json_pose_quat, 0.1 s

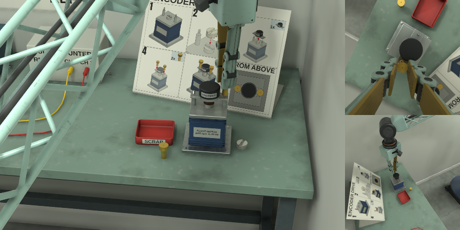R 1071 -288 199, 0 0 -100, 93 37 0, 22. Base. Camera -159 -307 909, 82 10 -56, 12 -99 0
{"arm": {"position": [1.071, -0.288, 0.199], "rotation": [0.001, 0.560, 0.829, 0.001], "gripper": 0.022}, "base": [0.000, 0.000, 0.000]}

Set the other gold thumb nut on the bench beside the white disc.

{"arm": {"position": [1.072, -0.288, 0.199], "rotation": [0.001, 0.403, 0.915, 0.001], "gripper": 0.000}}
